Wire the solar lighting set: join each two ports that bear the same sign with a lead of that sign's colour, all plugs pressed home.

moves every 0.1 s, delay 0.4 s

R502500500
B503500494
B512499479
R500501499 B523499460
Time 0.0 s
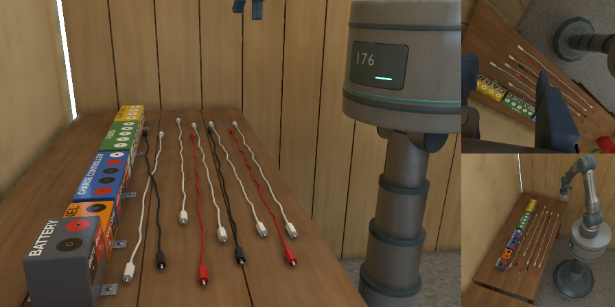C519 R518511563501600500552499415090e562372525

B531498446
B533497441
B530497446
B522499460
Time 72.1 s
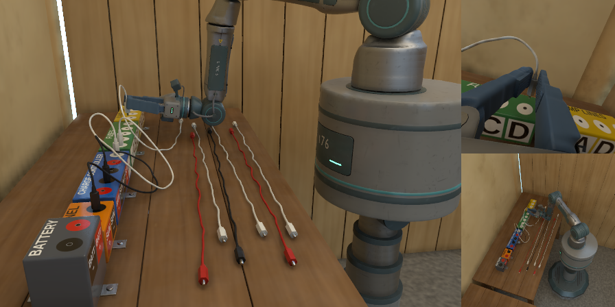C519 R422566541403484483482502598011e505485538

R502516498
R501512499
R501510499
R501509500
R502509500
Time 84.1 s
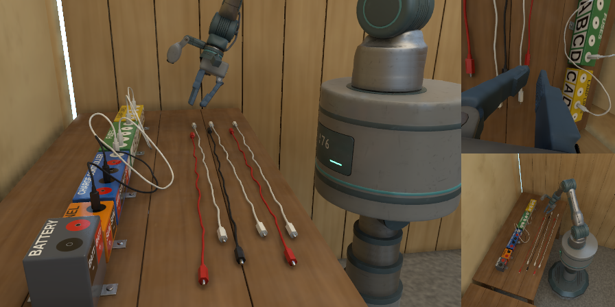C519 R471576559466590472406465501017e532441540

R502500499
hold
hold
hold
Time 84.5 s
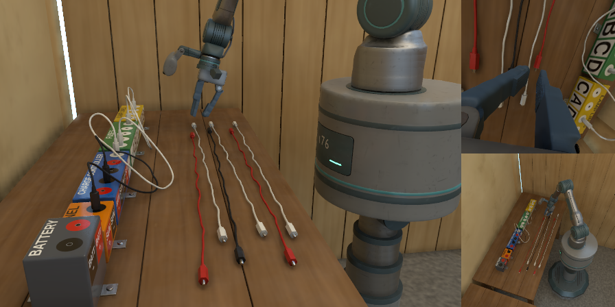C519 R472582558474594480405471489017e528442537

R501501499
hold
R502501499
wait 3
R495511485
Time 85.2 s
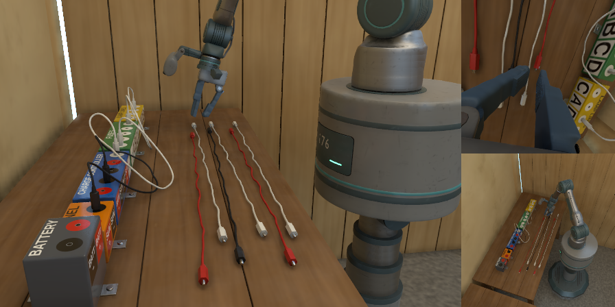C519 R472582558473594480405471488017e528442537

R490522472
R490528470
R493525480
R496518490
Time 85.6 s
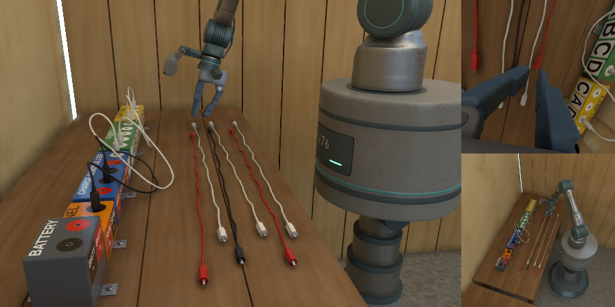C519 R472583558473594480405471488017e528442537

R496510496
R489504497
R483502497
R492504498
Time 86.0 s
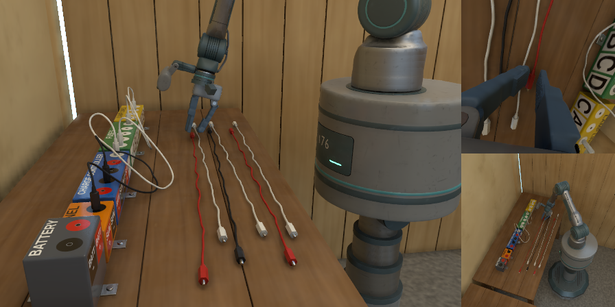C519 R469593548474594480405471488017e521447534

R507506501500501500500
R511507501
R506507500
R502506499
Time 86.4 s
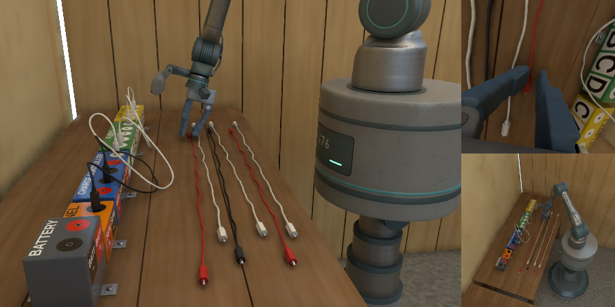C519 R463595547474594480405471488017e517451533

R501506499500500500483
R502506499
R503507499
hold
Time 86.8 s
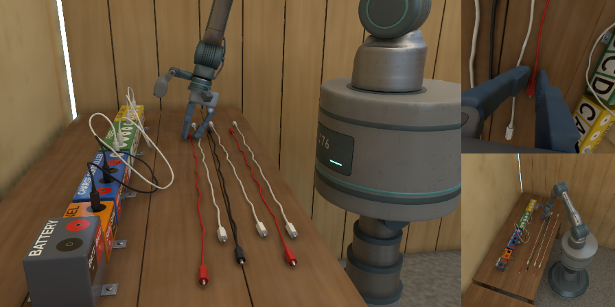C519 R466597547473594481405471489016e517452534

hold
hold
hold
R502502499499500499510
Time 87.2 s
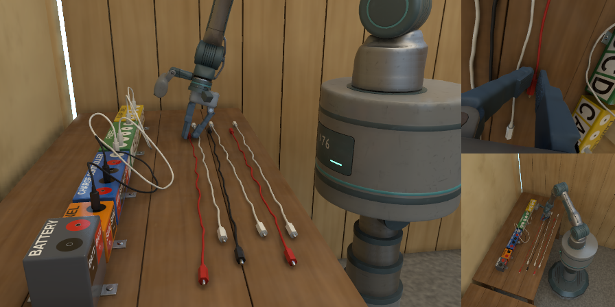C519 R466597547473594481405470489010e517452534

R501498499499500499508
R501495499
R502493500
R505484509
R509475519
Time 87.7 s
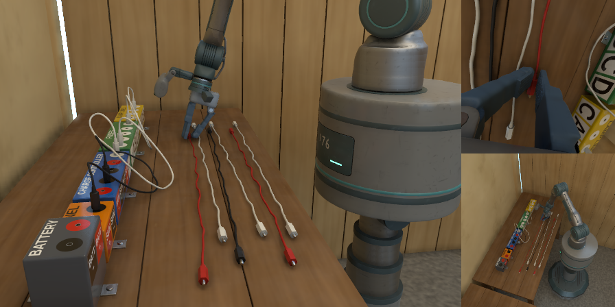C519 R466597547473594481405470489010e517452535

R511470525
R511472523
R507482514
hold
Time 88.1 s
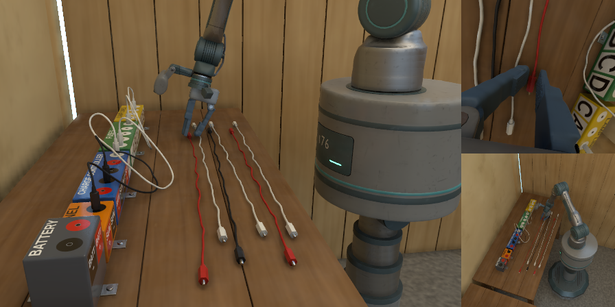C519 R466593548474594480405471489018e519449534

hold
hold
R496511486501497500500
R492522473501495500500
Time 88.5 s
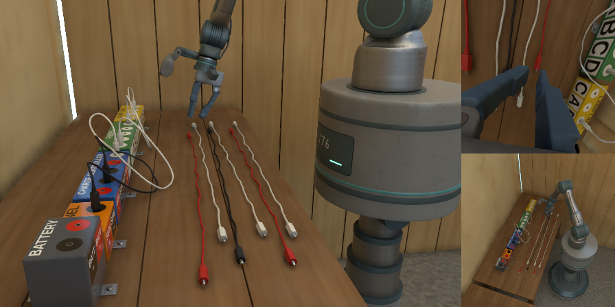C519 R470582557473594480405471489018e526443536

R491528470500496500500
R493526479500498501500
R496520490
R497515496
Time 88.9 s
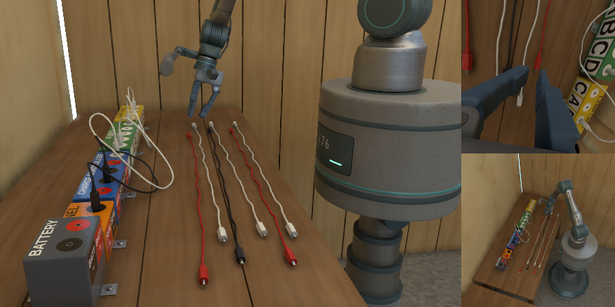C519 R469584556474594480405471488018e525443536

R495509499500500500500
R496507498
R503504499
R511502501
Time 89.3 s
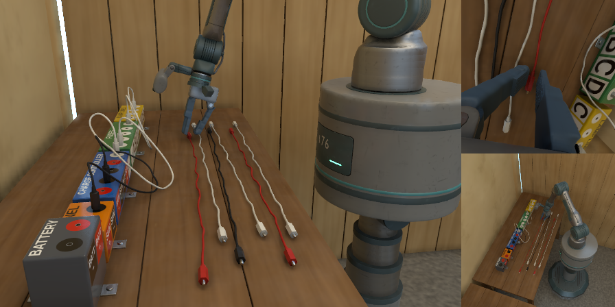C519 R466594547474594479406471484018e518450534

R511504501
R507505501500500500483
R505506500
R505507500
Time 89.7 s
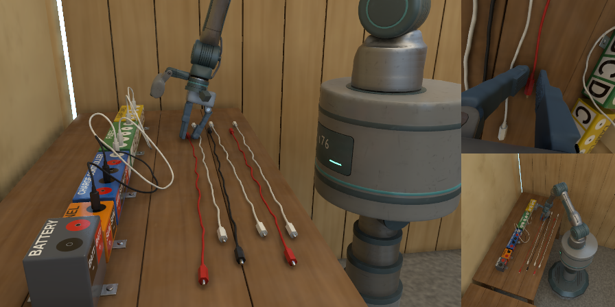C519 R465597546475595479406471484017e517452534

hold
hold
hold
hold
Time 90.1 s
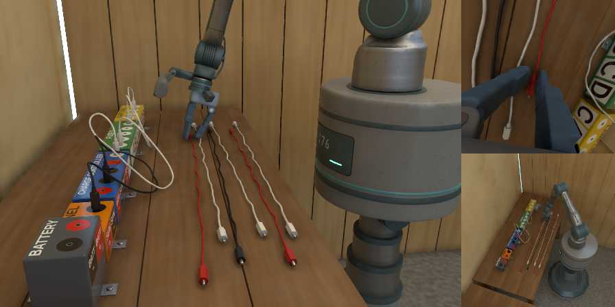C519 R467597547474594479406471483012e518452535

R503499499
R501489499500500498500
R500478496503494497500
R501470492507487495500
R503465484510481492500
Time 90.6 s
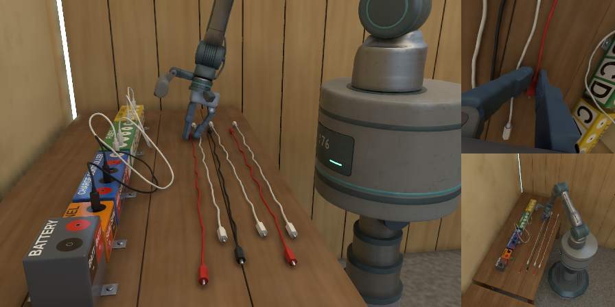C519 R467597547474594479406470483011e518452535

R503463478512477489500
R503464472515475487500
R503468468517474485500
R503471465518474485500
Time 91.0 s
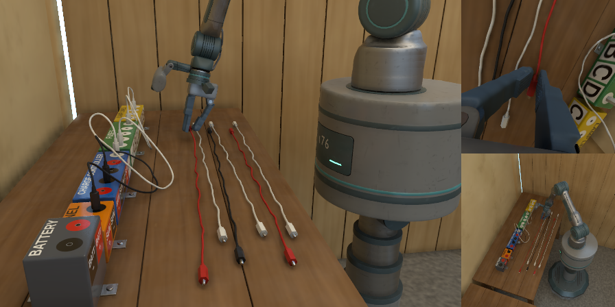C519 R467590546479596481407475475011e519446531

R502473465519474485500
R501475465520474485500
R500477464520475485500
R498478464521476486500
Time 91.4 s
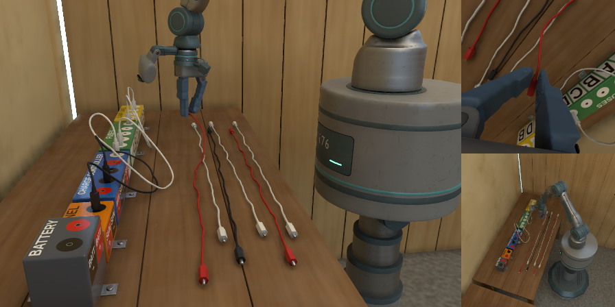C519 R468575535500600498419499441011e520435513

R498479464522476486500
R498481463522476487500
R497482462522476487500
R496483462522476487500
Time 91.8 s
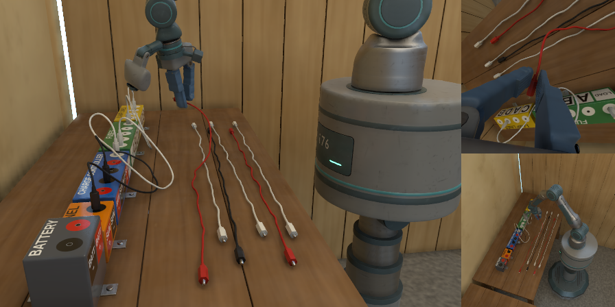C519 R468564521516595528448532421011e518431493

R495484462523477488500
R494484461523477489500
R493485461523476488500
R493487461523476488500
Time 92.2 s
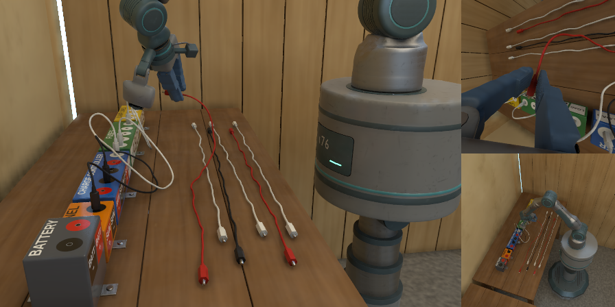C519 R466556506516577562484564424011e515433474

R491488460523477489500
R490488459524477489500
R489489459524476489500
R489491459524476489500
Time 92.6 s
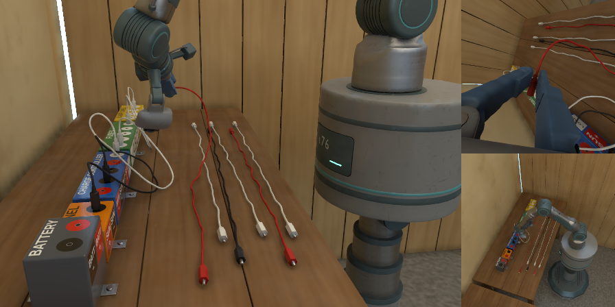C519 R463549490502551586519584450011e514440454

R488492458523476489500
R487494457523477490500
R486496457524477490500
R484499457524476490500
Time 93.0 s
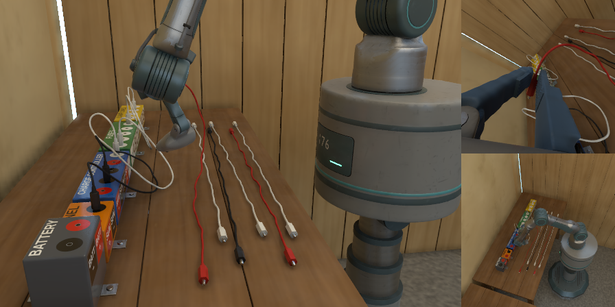C519 R459543473477521595543590490011e516449437

R483501457524476489500
R483506458524476489500
R482511459524476490500
R481520463524476490500
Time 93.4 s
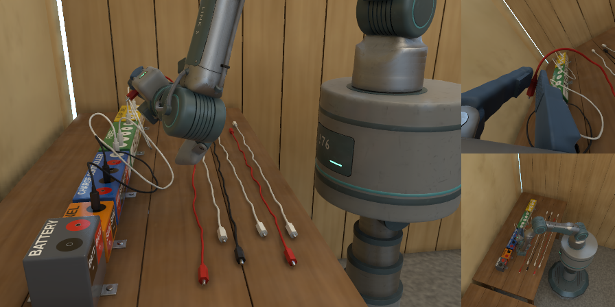C519 R453540455448496585552578535011e518457425

R481528468524477489500
R484538477524477489500
R488543485524477489500
R492542493520480490500
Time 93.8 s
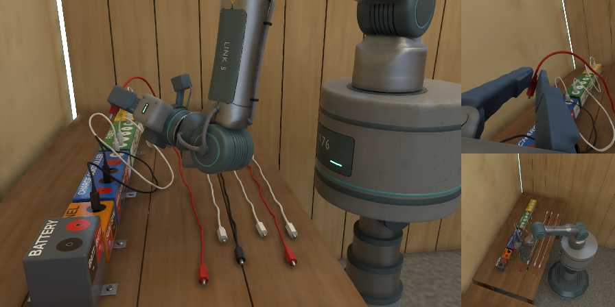C519 R446542437421481559543551574011e519465418

R495534498515485493500
R498520501508492496500
R500508502
hold
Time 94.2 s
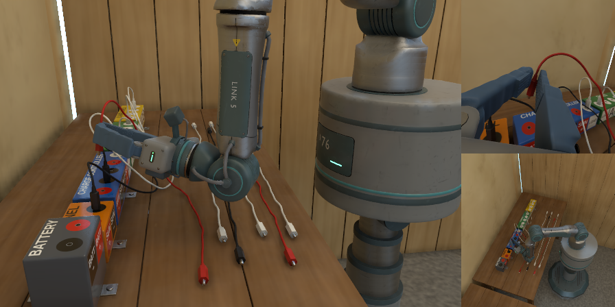C519 R440556425405480523520516597011e513477419

hold
hold
R500501502500500500500
R501502502
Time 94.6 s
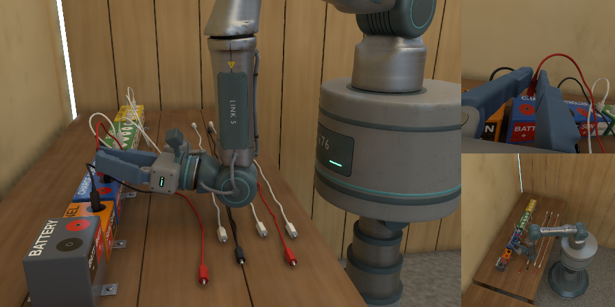C519 R439565424402484507507502600011e508482423

R501508502
R501514502
R501515501
R501512501
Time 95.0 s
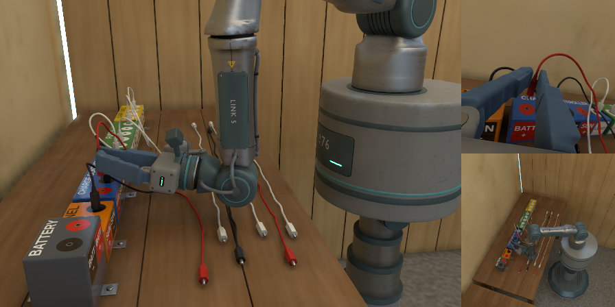C519 R439565424402484507507502600011e508482423

R501510501
R501509502
R501510502500500499500
R502513502500500498500
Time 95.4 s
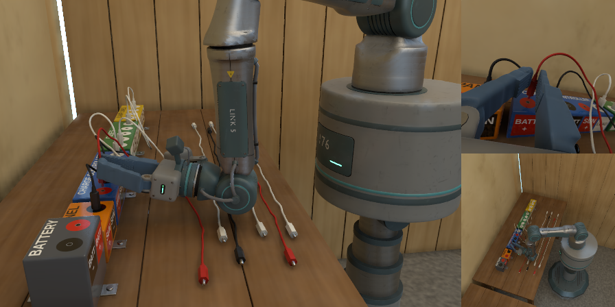C519 R439570425402484507507501600011e508487423

R502513501500500497500
R503513501
hold
hold
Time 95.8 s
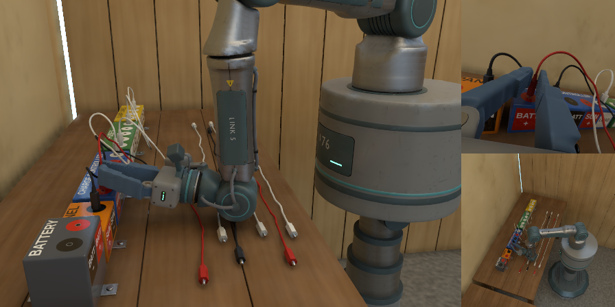C519 R439572425402483507507502600011e507490423

R502508500
R502505500501500498510
R502504500501500499509
hold
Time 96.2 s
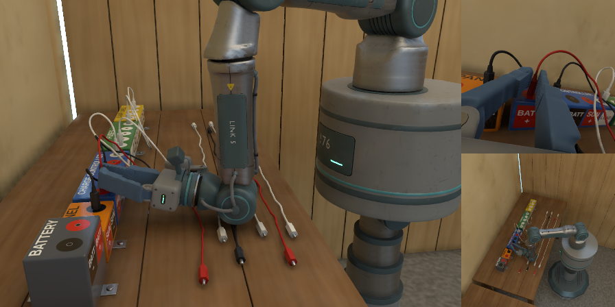C519 R439574425402483508507502600011e507491423

hold
R504499500
R513498499499500496500
R525497499498501491497
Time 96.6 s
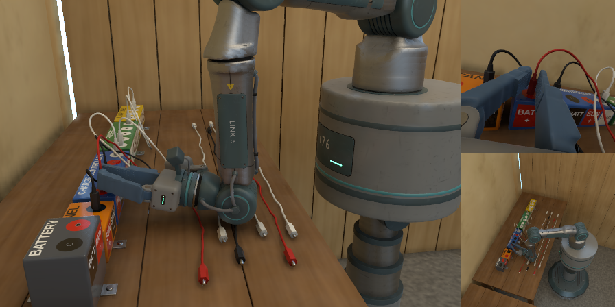C519 R439574425402484508508501600020e507491423

R534495498495507487500
R539495497492515485500
R541492493488521482500
R543490489485525480500
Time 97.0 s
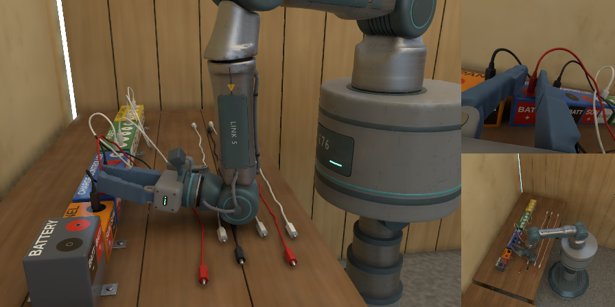C519 R440574425401486508508501600020e508490422

R541486484483526479500
R538486478482526478500
R533486472482525478500
R529487466481524478500
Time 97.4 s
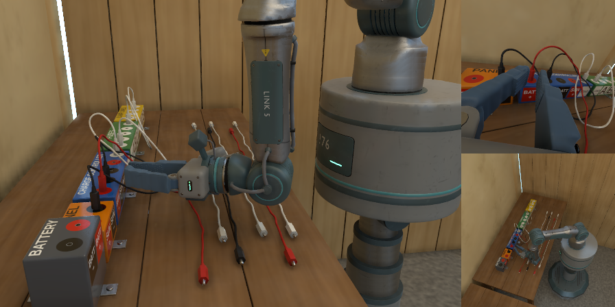C519 R455572423403508524525508596017e522473411

R525490461480523478500
R521494457480523478500
R518500455480523477500
R515507454480523477500
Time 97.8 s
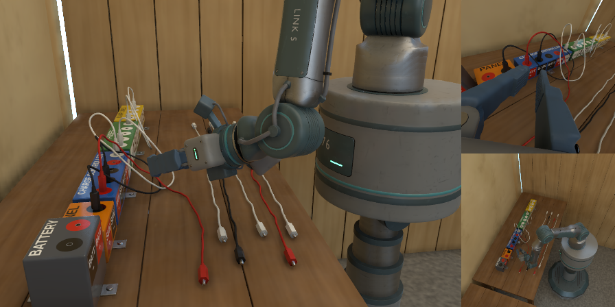C519 R470566415424542550561516578017e539451410

R513514456480522477500
R512521458480522477500
R510528462480522477500
R509533467480521478500
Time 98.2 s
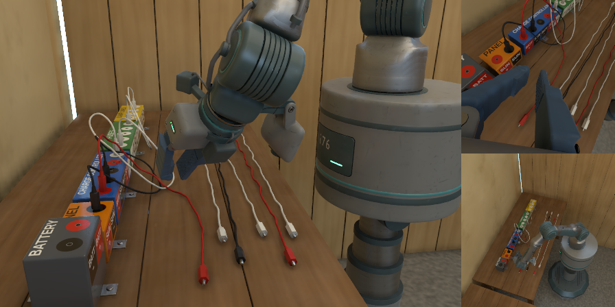C519 R480563398460574554586510550017e541445414

R507533477483518481500
R505529487487513485500
R502518495492508491500
R501507499496503497500
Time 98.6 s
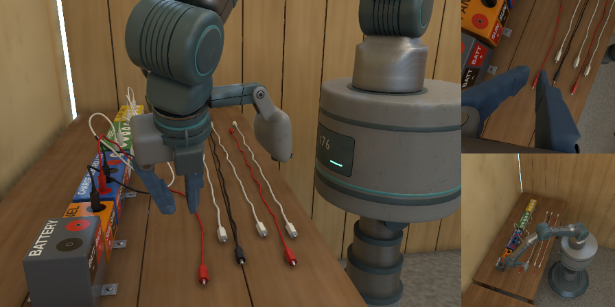C519 R485571381502592538597490520017e532454414

hold
hold
hold
hold
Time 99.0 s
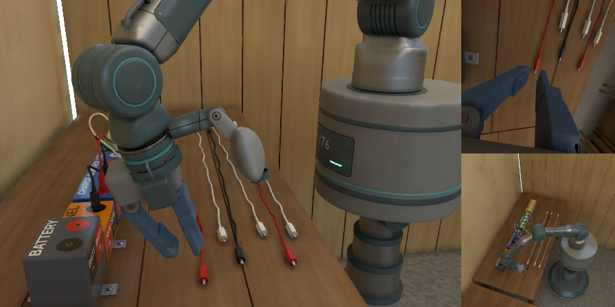C519 R487582374528594519596471505017e523465416

R499501502
R499501503
hold
R500500502
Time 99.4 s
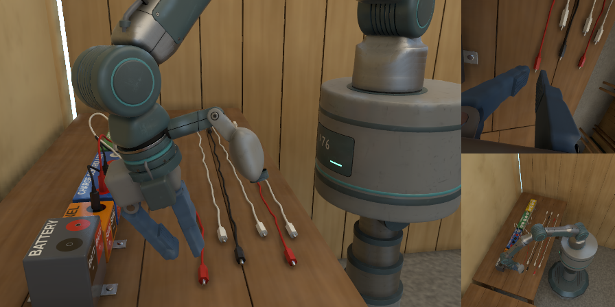C519 R487582374528594518596471505017e522464416

hold
hold
R507511514500498500500
R513522525500495500500
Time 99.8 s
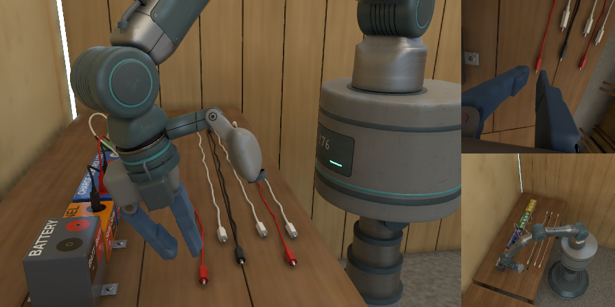C519 R486583374528594518596471505017e522464416

R514527527500495500500
R509524518
R504521509
R501516504
R500513501
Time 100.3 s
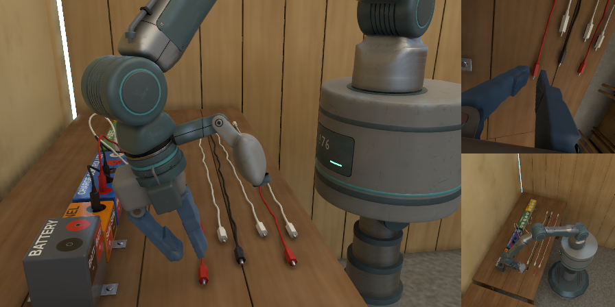C519 R489587379527594519595471508017e522463417

R499510500499500500483
R498508500
R498507500500500500500
hold
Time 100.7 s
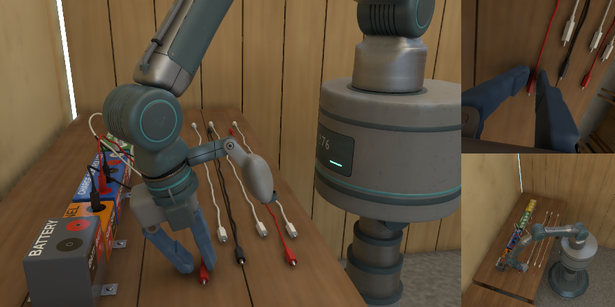C519 R491595384527594520595471510017e521466417

hold
hold
hold
R499499501
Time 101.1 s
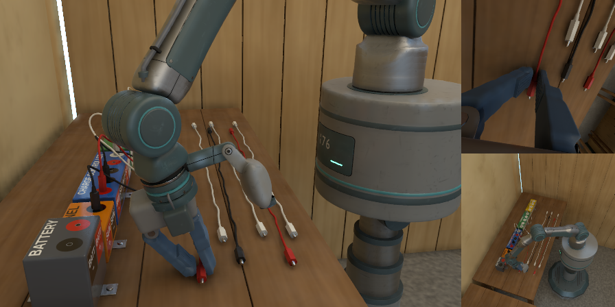C519 R490597384528594519595470510011e520468416

R499489502501499503500
R499476503504494508500
R498466503507488514500
R494459503511482519500
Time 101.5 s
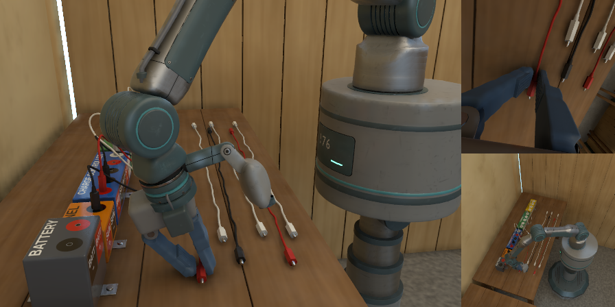C519 R490597384528594519595469510011e520469416

R490456503513479522500
R485455503514477524500
R482456503514477525500
R479457502514477526500
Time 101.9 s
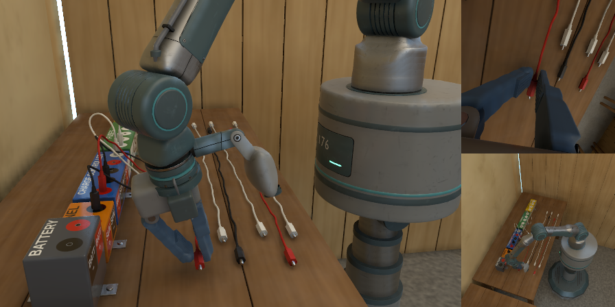C519 R489589384516595525596479517011e525460416

R477457500514478526500
R474458499514478526500
R470459499513477526500
R467461498513477526500
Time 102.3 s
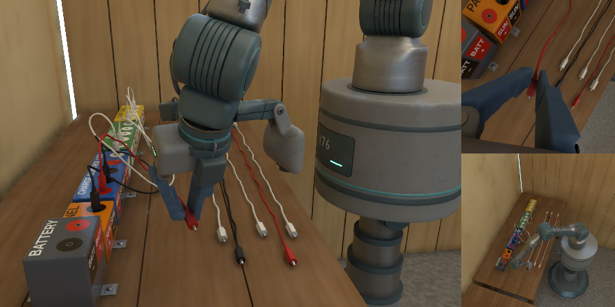C519 R484571385476588540589504545011e539448413

R465465497513477525500
R461470495513477526500
R458477495513477526500
R458490494513477526500
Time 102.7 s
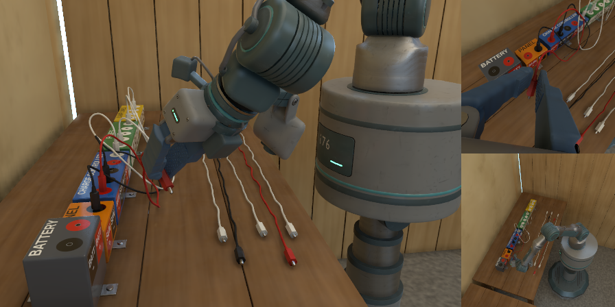C519 R473555384435565540566521572011e547442413

R461505493513476526500
R470521493513475525500
R481532494512476524500
R491535496510479521500
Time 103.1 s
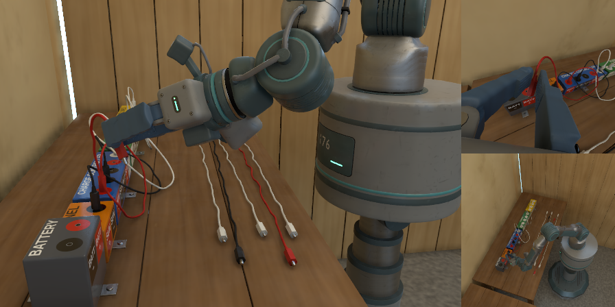C519 R457542382408532522531524592011e545444412

R497530498507484516500
R500518500504491509500
hold
R501500501500499501500
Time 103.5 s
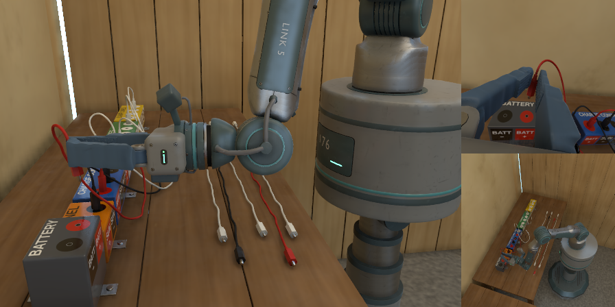C519 R445548378400498492492510599011e531462409

hold
hold
R501508502
R501514502
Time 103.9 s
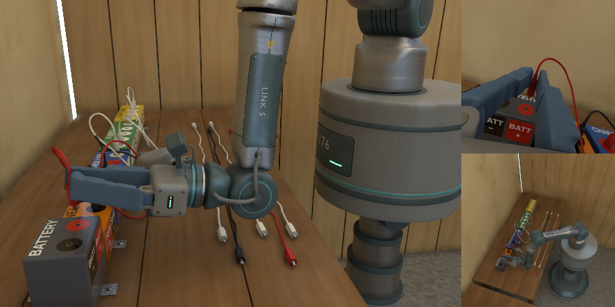C519 R444557377404484477476501597011e523476410

R501516502
R501512501
R501510502
R501508501
